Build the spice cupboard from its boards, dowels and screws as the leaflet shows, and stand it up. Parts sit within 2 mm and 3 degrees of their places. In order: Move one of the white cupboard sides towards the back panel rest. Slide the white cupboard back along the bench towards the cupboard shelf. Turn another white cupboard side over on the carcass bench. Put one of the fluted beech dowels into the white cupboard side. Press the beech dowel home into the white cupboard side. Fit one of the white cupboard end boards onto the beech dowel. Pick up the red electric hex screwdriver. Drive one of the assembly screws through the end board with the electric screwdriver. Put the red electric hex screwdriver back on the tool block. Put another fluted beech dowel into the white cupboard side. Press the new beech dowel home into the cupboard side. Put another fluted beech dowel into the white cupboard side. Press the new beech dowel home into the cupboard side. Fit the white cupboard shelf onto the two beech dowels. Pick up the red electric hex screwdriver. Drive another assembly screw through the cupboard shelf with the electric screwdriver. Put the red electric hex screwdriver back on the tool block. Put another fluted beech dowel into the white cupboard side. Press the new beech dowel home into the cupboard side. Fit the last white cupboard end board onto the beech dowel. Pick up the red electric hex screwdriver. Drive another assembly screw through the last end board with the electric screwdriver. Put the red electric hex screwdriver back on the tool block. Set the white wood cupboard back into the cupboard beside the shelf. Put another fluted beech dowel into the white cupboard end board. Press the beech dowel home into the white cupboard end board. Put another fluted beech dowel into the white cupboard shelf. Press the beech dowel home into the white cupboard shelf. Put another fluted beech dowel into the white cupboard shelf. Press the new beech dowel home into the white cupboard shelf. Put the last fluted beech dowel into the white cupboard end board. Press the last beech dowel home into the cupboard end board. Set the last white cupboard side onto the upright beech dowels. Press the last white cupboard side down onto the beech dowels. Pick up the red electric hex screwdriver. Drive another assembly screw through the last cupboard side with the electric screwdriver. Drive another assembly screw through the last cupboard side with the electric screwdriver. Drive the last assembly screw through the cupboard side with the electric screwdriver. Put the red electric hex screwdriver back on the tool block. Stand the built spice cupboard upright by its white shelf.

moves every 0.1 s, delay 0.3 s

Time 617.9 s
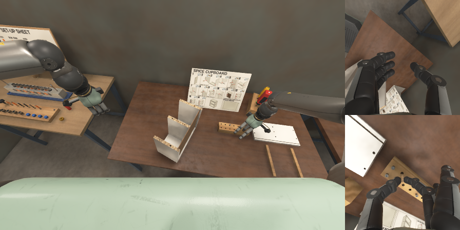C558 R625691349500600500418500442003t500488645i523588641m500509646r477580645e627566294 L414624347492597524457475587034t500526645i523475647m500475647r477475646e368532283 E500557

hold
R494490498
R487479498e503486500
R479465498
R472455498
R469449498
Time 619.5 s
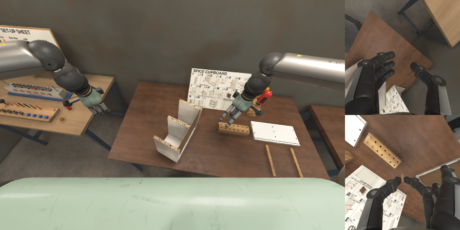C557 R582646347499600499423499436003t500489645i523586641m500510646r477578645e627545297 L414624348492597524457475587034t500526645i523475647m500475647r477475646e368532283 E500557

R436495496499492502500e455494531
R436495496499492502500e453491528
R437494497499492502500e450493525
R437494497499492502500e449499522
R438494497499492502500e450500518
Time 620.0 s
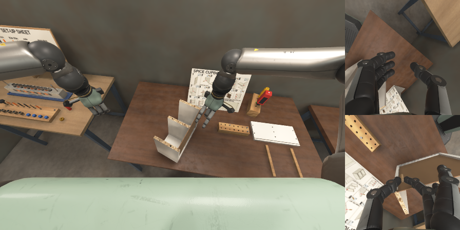C558 R547643346498600496434496425003t500489645i523581644m500510646r477578645e607542314 L414625347492597524457475587034t500526645i523475647m500475647r477475646e369532283 E500557

R444495496499492502500
R452496497499493501500
R466496497499495501500
R479498498
R491498499501499501500
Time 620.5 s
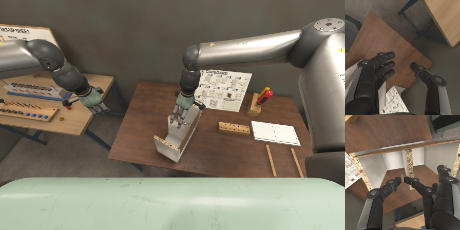C558 R514639345497600494446493416003t500489645i523581644m500510646r477578645e580539325 L414624347492597524457475587034t500526645i523475647m500475647r477475646e369531282 E500557

hold
R502499499500500501500
hold
R501500499
R501503499
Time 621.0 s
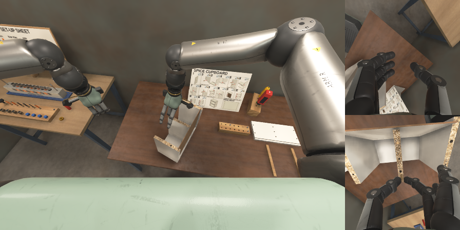C558 R502638344496600493450492414003t500489645i523581644m500510646r477578645e570539326 L415624347492597524457475587034t500526645i523475647m500475647r477475646e369531282 E500557

R501507500
R502509500
R502508499
R502507499
R501505499500500500500
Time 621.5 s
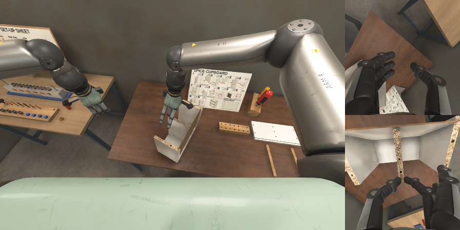C558 R502641345496600493450492414003t500489645i523581644m500510646r477578645e570541327 L415624347492597524457475587034t500526645i523475647m500475647r477475646e369531282 E500557

R500504499
R500503500
R500503500
R500503499
R500504499
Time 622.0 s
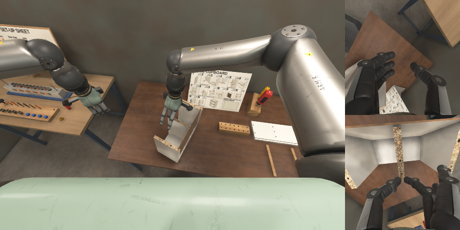C558 R502644345496600493450491414003t500489645i523581644m500510646r477578645e570543327 L415624347492597524457475587034t500526645i523475647m500475647r477475646e369531282 E500557

R501504499
hold
hold
Rt500504498m500494498
Rt500501499m500498499
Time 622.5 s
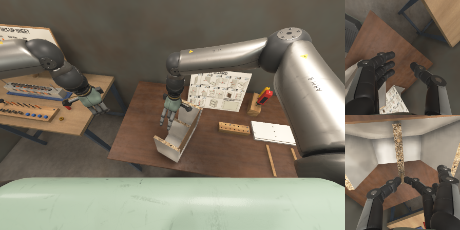C558 R502646345496600493450492414003t500489644i523581644m500510646r477578645e569544327 L415624347492597524457475587034t500526645i523475647m500475647r477475646e369531282 E500557

Rt500499500m500501500
hold
Rt500499500
Rt500498500m500501500
Rt500496500m500503500
Rt500493500i500507496m500507500r500508496
Rt500490500i500512493m500510500r500514492
Rt500488500i500516490m500512500r500514492
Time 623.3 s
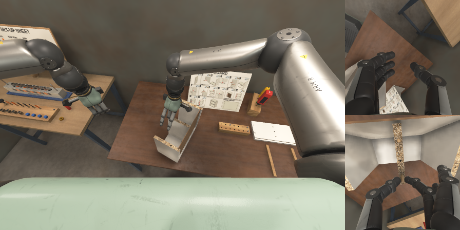C558 R502646345496600493450492414007t500487644i523581644m500512646r477578645e569544327 L415624347492597524457475587034t500526645i523475647m500475647r477475646e369531282 E500557

Rt500488500i500513490m500511500r500513491
Ri500509493r500511492
Ri500507494r500509493
hold
Rr500504497
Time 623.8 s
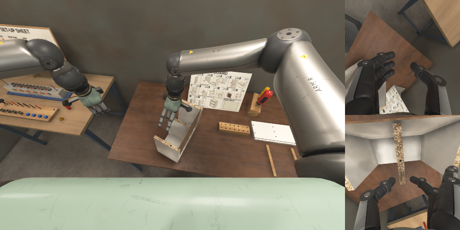C558 R502646345496600493450491414034t500474645i523595635m500525646r477594636e569545327 L415624347492597524457475587034t500526645i523475647m500475647r477475646e369531282 E500557

Ri500504497
hold
Ri500502498
hold
R501500498501504499500
R501500498501509498500
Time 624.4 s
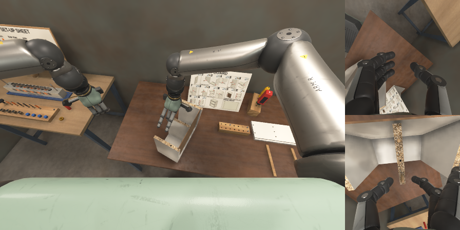C558 R502646345496600493450492414040t500470645i523602630m500528646r477603629e569544327 L415624347492597524457475587034t500526645i523475647m500475647r477475646e369531282 E500557

R501501498502511498500
R501501499502511499500
R501500498502511499500
R502500498503511498500e497499501
R501501498502510498500
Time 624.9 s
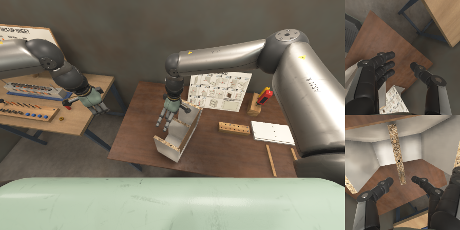C558 R502647345497600495441494420040t500470644i523602629m500528646r477603629e568545327 L415624347492597524457475587034t500526645i523475647m500475647r477475646e369531282 E500557

R500502498502510498500
R501508498501506499500
R501513499
R501519499
R501523499
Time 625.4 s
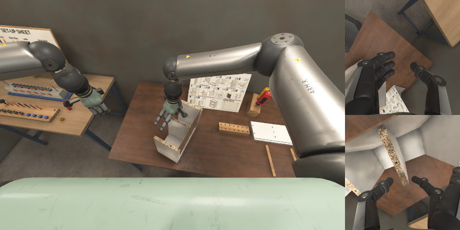C558 R502649345500600499426499433040t500470644i523602629m500528646r477603629e567547327 L415625347492597524457475587034t500526645i523475647m500475647r477475646e369532283 E500557

R502525499
R501526498
R501522498
R501516499
R501511499
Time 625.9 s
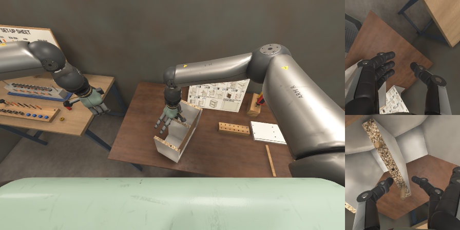C558 R502660345500600499425500434040t500470644i523602629m500528646r477603629e565554327 L415625347492597524457475587034t500526645i523475647m500475647r477475646e369532283 E500557

R502510499
R501509499
R501508499
R501508499
R502510499
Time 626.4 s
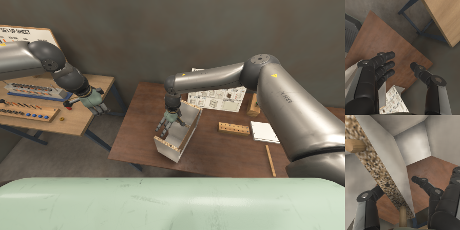C558 R502669345500600499425500434040t500470644i523602629m500528646r477603629e564560327 L415625347492597524457475587034t500526645i523475647m500475647r477475646e369532283 E500557

R502511498
R502512498
R502513498
R502514498
R503515498
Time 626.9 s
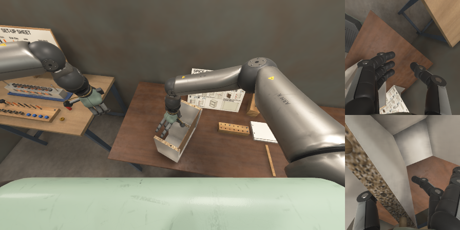C557 R502672346500600500425500434040t500470644i523602629m500528646r477603629e563562327 L415625348492597525457475587034t500526645i523475647m500475647r477475646e369532283 E500557

R503516498e495508499
R503516497e495508499
R503516497e495508499
R503517497
hold
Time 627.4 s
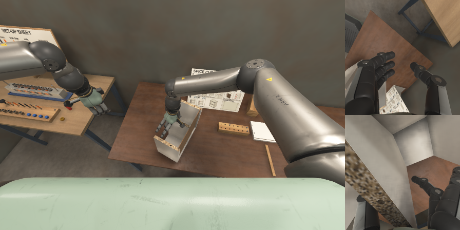C557 R501673346499600500425500434040t500470644i523602629m500528646r477603629e562563328 L414625348492597525457475587034t500526645i523475647m500475647r477475646e369532284 E500557

R503516497
hold
hold
R504508497
R504500497
R503489498
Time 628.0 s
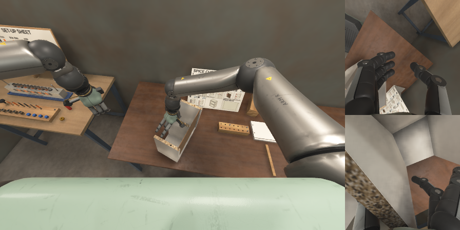C557 R501674347499600500425500434040t500470644i523602629m500528646r477603629e562563328 L414624348492597525457475587034t500526645i523475647m500475647r477475646e369532284 E500557

R502476498
R501462497
R501455497
R501454498e504470501
R501458499
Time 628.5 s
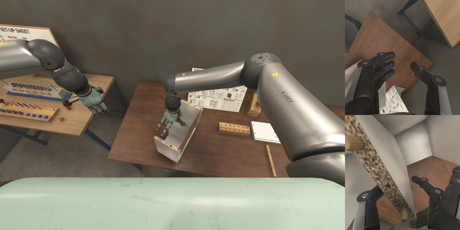C558 R502666344500600499425500434040t500470644i523602629m500528646r477603629e564559326 L415624347492597524457475587034t500526645i523475647m500475647r477475646e369531282 E500557

R500468499e499475499
R501479499e498479499
R501489499e496486499
Re497495500
hold
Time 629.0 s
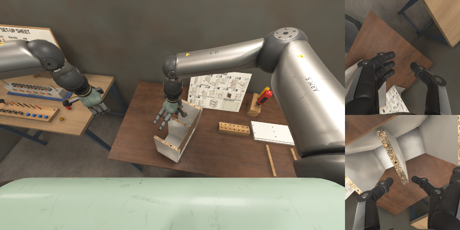C558 R502645345500600500425500434040t500470644i523602629m500528646r477603629e567544327 L414624347492597524457475587034t500526645i523475647m500475647r477475646e369531283 E500557

hold
hold
hold
R502500499
hold
R502500498
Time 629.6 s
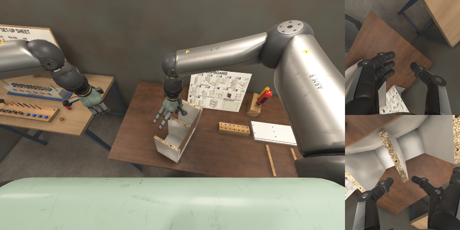C558 R502644345500600499425500434040t500470644i523602629m500528646r477603629e567541327 L415624347492597524457475587034t500526645i523475647m500475647r477475646e369532282 E500557

hold
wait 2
R510492500t500503500m500497500
R522484501t500506500m500495500
R539482502t500509500
R552484503t500504500m500495500
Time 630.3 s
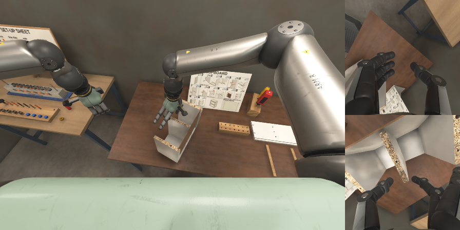C558 R502644345500600499425500434040t500470644i523602629m500528646r477603629e567541327 L415624347492597524457475587034t500526645i523475647m500475647r477475646e369532282 E500557

R559486504500501500500t500504500m500495500e548488486
R562488504t500503500m500495500e548488482
R562492504500501500500i500499501m500496499r500499501e548493479
R561495503500502500500t500500501i500501500m500499500r500500499e543498478
R562497504500503499500t500499500m500499500e542499476
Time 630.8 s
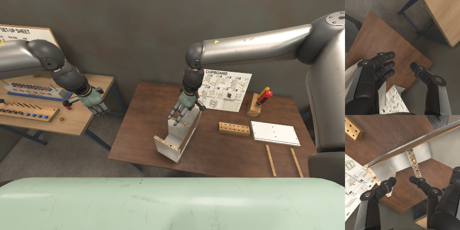C558 R524636347500600500424500434027t500477644i523602629m500522646r477603629e587535322 L415624347492597524457475587034t500526645i523475647m500475647r477475646e369532283 E500557

R563499504501503500500t500503499i500498501m500495499r500499501e539502474
R563500505501503500500t500501500i500499500m500500501r500502498e534501474
R564500504t500502499m500498499
R563500504500502499500t500500501i500502498m500502501
R562503504500503499500i500502498r500504497
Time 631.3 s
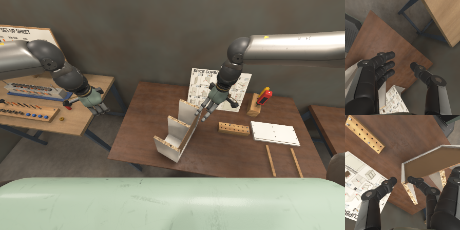C558 R557634350500600500422500437022t500479645i523602630m500518646r477600632e612533309 L414624347493597524457475587034t500526645i523475647m500475647r477475646e369532282 E500557

R560510504500503500500
R557520504500502500500r500503497e514509485
R549533504i500502498r500501499
R541543503501501499500e505524498
R534550502i500503497e502531502
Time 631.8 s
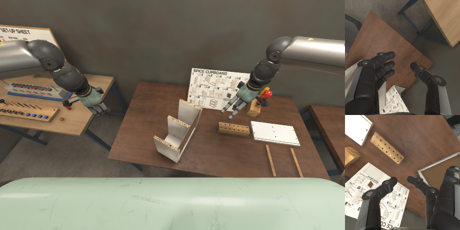C558 R591636353499600500419499441021t500480645i523597634m500518647r477602630e627536294 L414624347492597524457475587034t500526645i523475647m500475647r477475646e368532283 E500557

R530553502e497530507
R527554502i500505496e492527512
R527554501e490530512
R525548502e490534508
R521541501i500504497
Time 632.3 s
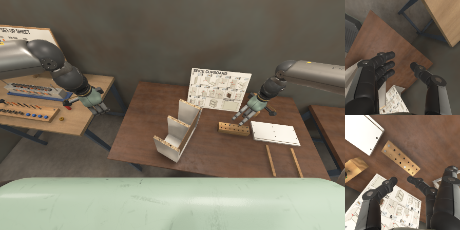C558 R613660355499600500418499442021t500480645i523595636m500518647r477603629e629548293 L414624348492597524457475587034t500526645i523475647m500475647r477475646e368532283 E500557

R514530500i500504496
R508518500i500503497
R503508499
hold
R500499499
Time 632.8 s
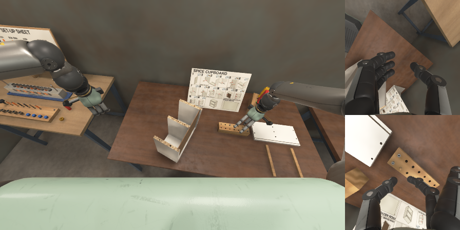C558 R625684356500600500418500442021t500480645i523600631m500518647r477603629e624563298 L414624347492597524457475587034t500526645i523475647m500475647r477475646e368532282 E500557

hold
R500501499
R499509499
R499518499500500499500
R499520499
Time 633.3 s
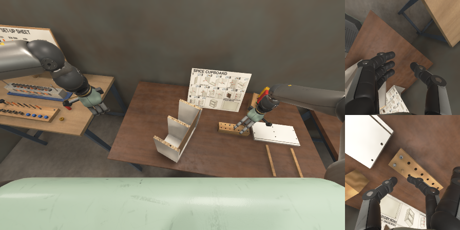C558 R627687356500600501418500442021t500480645i523602629m500518647r477603629e624565298 L414624347492597524457475587034t500526645i523475647m500475647r477475646e368532283 E500557

R499517499
R499514499
R499512499
R500507499
hold
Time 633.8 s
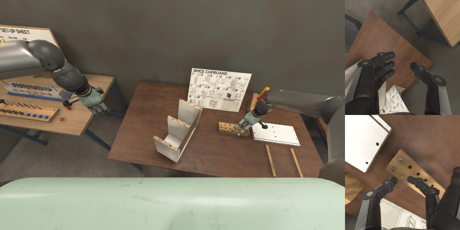C558 R626696356500600500418500442021t500480645i523602629m500518647r477603629e620571300 L414624347492597524457475587034t500526645i523475647m500475647r477475646e368532282 E500557

hold
hold
Rt500504500m500497500
Rt500506500m500495500
hold
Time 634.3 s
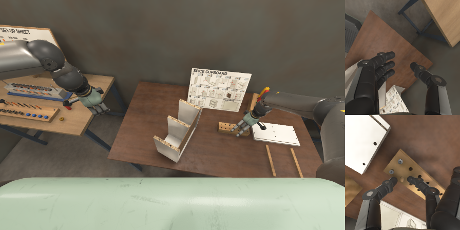C558 R626699356500600500418501442021t500480645i523602629m500518647r477603629e618574301 L414624347492597524457475587034t500526645i523475647m500475647r477475646e368532283 E500557

Rt500506500m500495500
Rt500506500m500495500
Rt500506500m500495500
Rt500506500m500494500
R499500498t500502499m500498499
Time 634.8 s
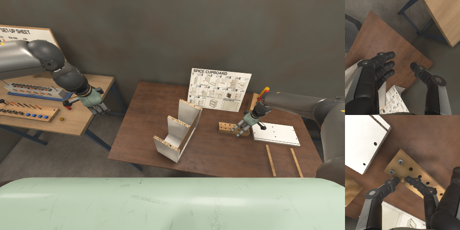C558 R627699356501600500418501442010t500485645i523602629m500513647r477603629e618574301 L414624347492597524457475587034t500526645i523475647m500475647r477475646e368532283 E500557

Rt500504498i500498502m500493497r500497502
Rt500507496i500494505m500489494r500494505
Rr500494505
Rt500507497i500494505m500490496r500494505
Ri500494505r500494505
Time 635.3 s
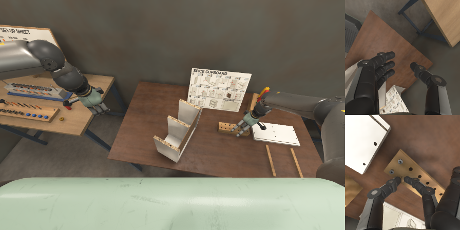C558 R627699356501600501418501442004t500488645i523602630m500510647r477601630e618574301 L414624347492597524457475587034t500526645i523475647m500475647r477475646e368532283 E500557

Ri500493505r500493505
Ri500493505r500493504
R500497499i500493504r500493504
R500493499i500493504r500493504
R500488499i500494504r500493504
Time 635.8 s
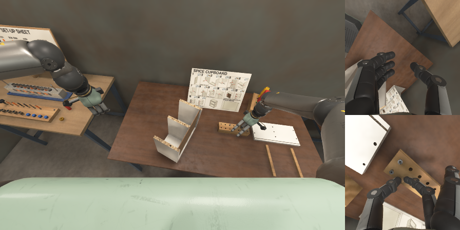C558 R626699356501600501418501442003t500489645i523592638m500510646r477592638e618574301 L414624347492597524457475587034t500526645i523475647m500475647r477475646e368532283 E500557

R499485499i500494503r500493504
R499484500t500505498i500497502m500493497
R500484499t500504499i500502499m500495498r500501500
R500487499i500504497r500505497
Ri500505497r500507496
